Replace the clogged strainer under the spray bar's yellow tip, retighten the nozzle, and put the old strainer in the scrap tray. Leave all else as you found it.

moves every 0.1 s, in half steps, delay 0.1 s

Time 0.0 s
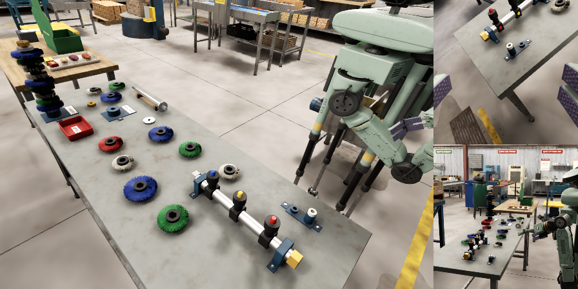C538 R641594379420551469486534593120e695651414

hold
E490502
E465508
E431517
E401524
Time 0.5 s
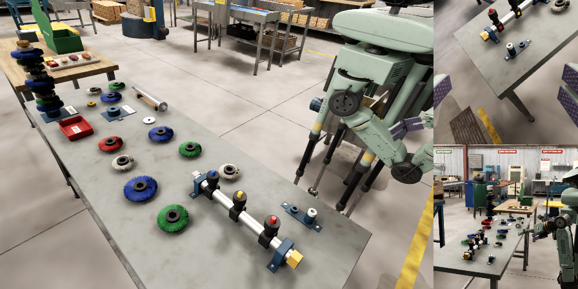C538 R641594379420551469486534593120e695651414

E387527
E392526
E417520
hold
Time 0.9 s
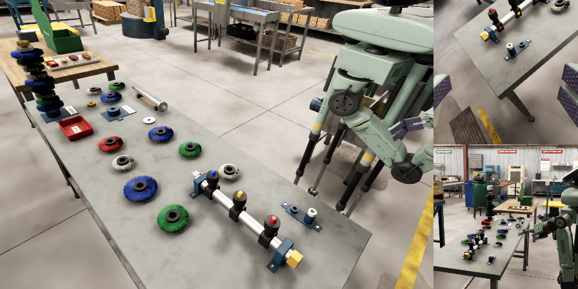C538 R641594379420551469486534593120e695651414

hold
hold
hold
hold
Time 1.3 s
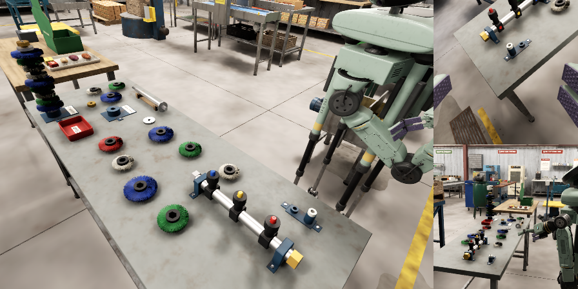C538 R641594379420551469486534593120e695651414

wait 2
R496492499494502498500e507490498
R490484498489506496500e515480500
R484488498484512492500e517480505
R478496496477516489500e515484506
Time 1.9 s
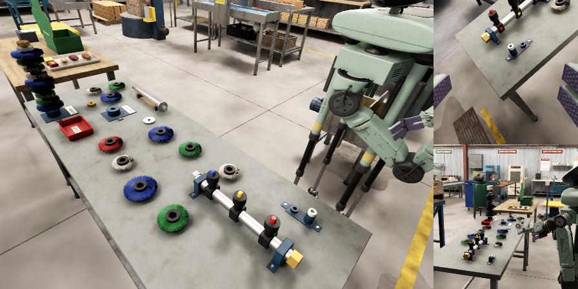C538 R640592378420551469489538592120e696649414

R475502497473518487500e509490504
R474502496471518486500e503492497
R474500496471518486500e501492496
R472502495469518486500e500492494
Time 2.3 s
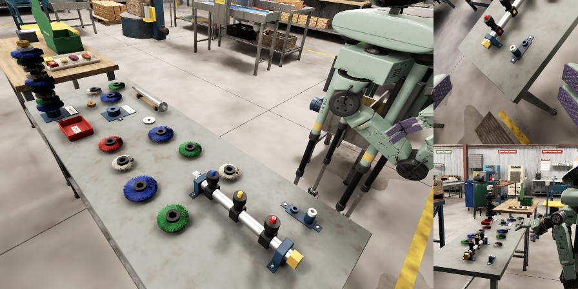C538 R635592378421553469504555583120e699647415

R474502496469518486500e500492494
R472502495471520486500e503490497
R472502493472520485500e507488498
R474504496471518486500e503490497
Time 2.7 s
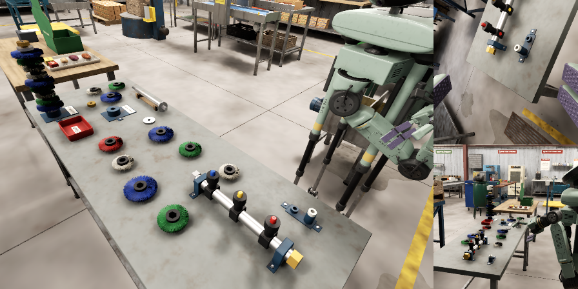C538 R628592376423555468524572565120e699644413

R474504496471518486500e503490497
R474502496471520486500e497490490
R474502496472520485500
R472502495472520485500
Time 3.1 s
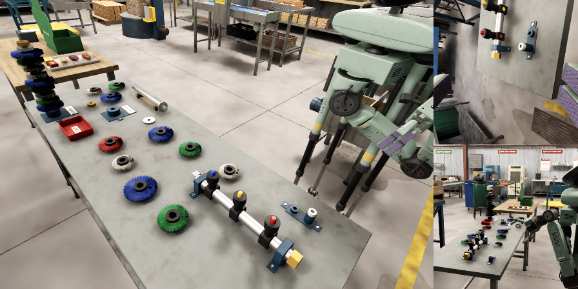C538 R623593376424556467538580546120e700642412

R472502493472520485500
R474502494472520485500
R474504496472520485500
R474502496472520485500
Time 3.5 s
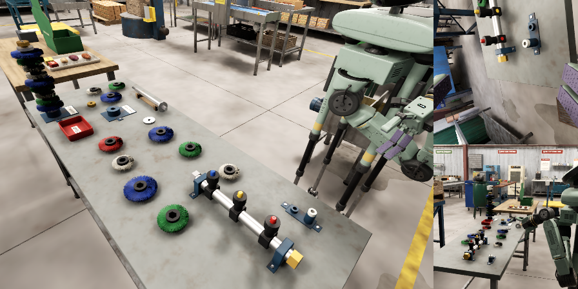C538 R616594374426558467555581519120e696641406

R472502495472520485500
R474502496472520485500
R474502496472520485500e489492483
R474502494474520485500e492492486
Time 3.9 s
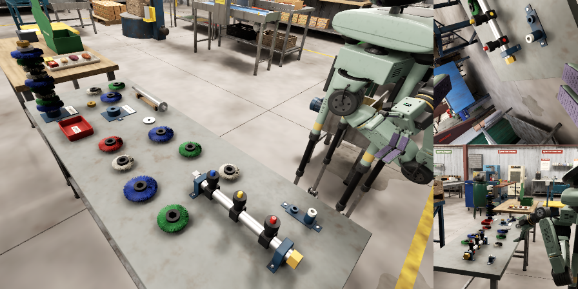C538 R610594373427559465565576492120e693639402

R472504495474522485500e491492486
R472502495474522485500
R474502496474522485500
R474502496472522485500
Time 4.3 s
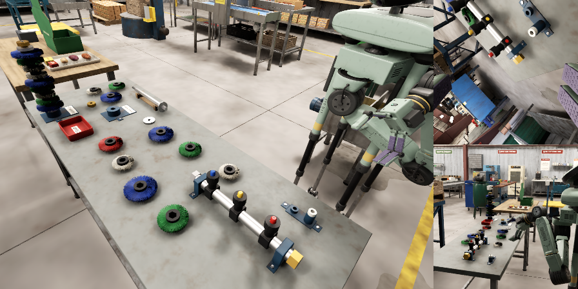C538 R605595373428560465569566470120e691638400

R472502495472522483500
R472502495474520483500
R474502494474520483500
R474502494474522485500
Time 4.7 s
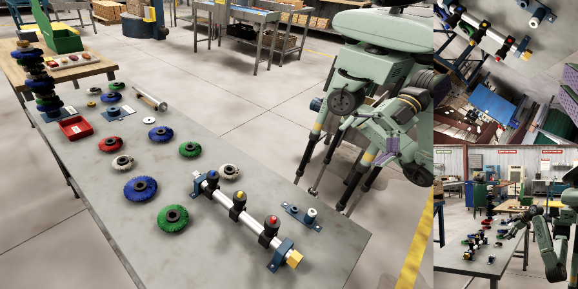C538 R599595372430562464570549447120e688635395

R474502496474522485500
R472504495474522485500e490486487
R472504495472522483500
R474502494474522483500
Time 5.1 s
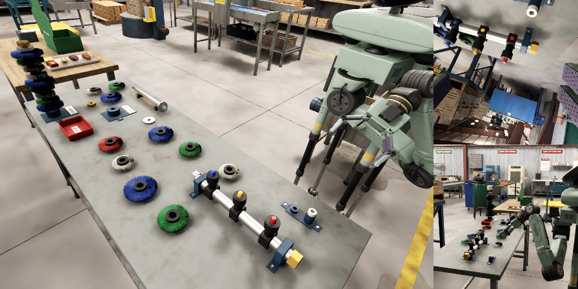C538 R593596371431563464564528428120e685633392

R474502496474522483500
R472502495474522483500
R474502496476522484500
R474502496476524484500
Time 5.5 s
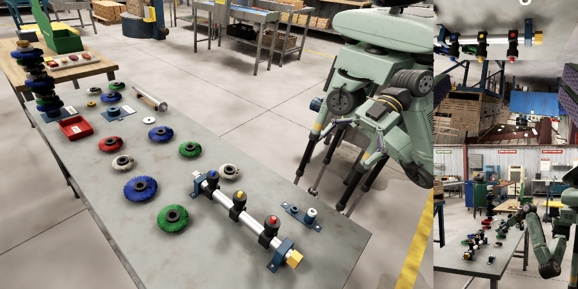C538 R587596369433564462551502414120e681629388

R474502496474524483500
R475502497476520484500
R484502498485512490500
Re506494500
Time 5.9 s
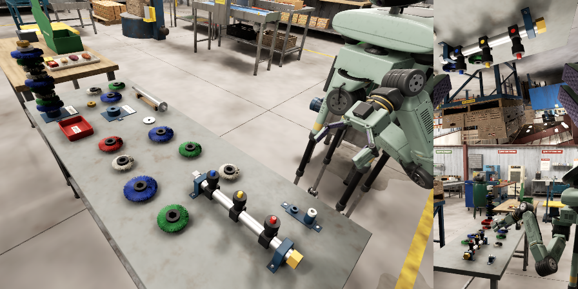C538 R582597369435566462537483408120e679626385

hold
hold
R488500497490510494500
R478502496480520486500
